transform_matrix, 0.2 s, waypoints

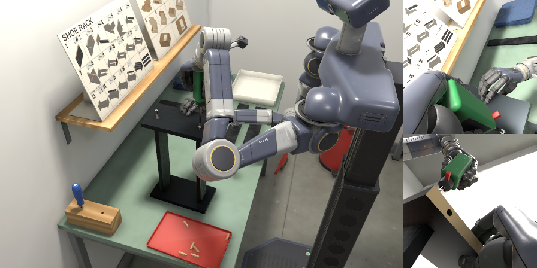R 498 39 369, 44 90 0, -1 0 100, 9, tips 14 33 124, 19 58 125, 3 58 125, -14 58 121, -29 57 109. L 430 102 529, -2 -3 -100, -71 71 -1, 35, tips 13 -23 124, 21 -73 126, 6 -73 125, -13 -63 121, -28 -68 109. Base. Camera 153 1005 1093, 23 -75 -62, -96 -30 0
right matrix: -0.896 -0.012 0.445 0.498 0.445 0.002 0.896 0.039 -0.012 1.000 0.004 0.369; gripper: 0.009; thumb: 0.014 0.033 0.124; index: 0.019 0.058 0.125; middle: 0.003 0.058 0.125; ring: -0.014 0.058 0.121; little: -0.029 0.057 0.109
left matrix: -0.705 -0.708 -0.025 0.430 -0.708 0.706 -0.032 0.102 0.041 -0.005 -0.999 0.529; gripper: 0.035; thumb: 0.013 -0.023 0.124; index: 0.021 -0.073 0.126; middle: 0.006 -0.073 0.125; ring: -0.013 -0.063 0.121; little: -0.028 -0.068 0.109
base: 0.000 0.000 0.000

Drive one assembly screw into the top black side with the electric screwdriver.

right matrix: -0.899 0.000 0.437 0.499 0.437 -0.005 0.899 0.039 0.002 1.000 0.004 0.369; gripper: 0.000; thumb: 0.020 0.080 0.096; index: 0.020 0.033 0.113; middle: 0.005 0.042 0.117; ring: -0.013 0.052 0.119; little: -0.026 0.053 0.108
left matrix: -0.718 -0.696 -0.027 0.431 -0.695 0.718 -0.031 0.102 0.041 -0.003 -0.999 0.525; gripper: 0.020; thumb: 0.011 -0.071 0.100; index: 0.021 -0.043 0.115; middle: 0.006 -0.057 0.120; ring: -0.013 -0.066 0.121
